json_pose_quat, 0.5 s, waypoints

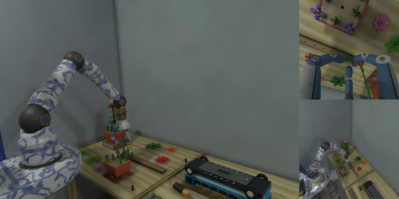R 521 58 128, 1 0 -100, 9 100 0, 24, tips 0 -21 132, 17 10 133, -17 10 133. Base. Camera -190 -902 599, 69 70 -18, 70 -71 -6
{"arm": {"position": [0.521, 0.058, 0.128], "rotation": [0.005, 0.047, 0.999, -0.002], "gripper": 0.024, "thumb": [0.000, -0.021, 0.132], "index": [0.017, 0.010, 0.133], "middle": [-0.017, 0.010, 0.133]}, "base": [0.000, 0.000, 0.000]}

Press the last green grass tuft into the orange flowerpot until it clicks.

{"arm": {"position": [0.586, 0.072, 0.070], "rotation": [0.004, 0.129, 0.992, -0.001], "middle": [-0.018, 0.010, 0.133]}}
